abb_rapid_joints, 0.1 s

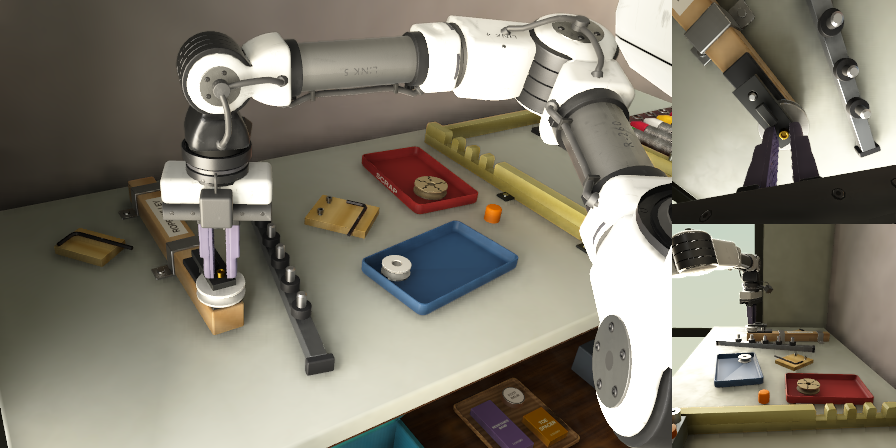R joints 36 105 -87 112 -76 87 -79, 663 166 83, 1 0 -100, -42 -91 -1, 14. Torso joints 589. Camera 110 376 505, 71 -47 -52, -51 -86 6
MoveAbsJ [36.1,104.7,-86.5,112.2,-75.9,87.3,-78.8], vmax, fine, tool0;
g_MoveTo 13.5;
Set_torso [589.3];

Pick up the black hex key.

MoveAbsJ [38.1,105.5,-84.6,112.9,-75.3,87.3,-78.2], vmax, fine, tool0;
g_MoveTo 47.5;
